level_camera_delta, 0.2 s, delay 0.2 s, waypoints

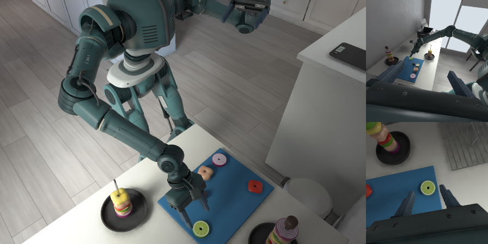R 44 764 349, 36 86 -35, -70 0 -72, 63. L 191 417 867, -53 36 -77, -79 12 60, 110. Base. Camera 853, 0 72 69, 100 0 0

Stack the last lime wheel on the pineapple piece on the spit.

R507516498500499499500 L500500500500500500500 B500500500
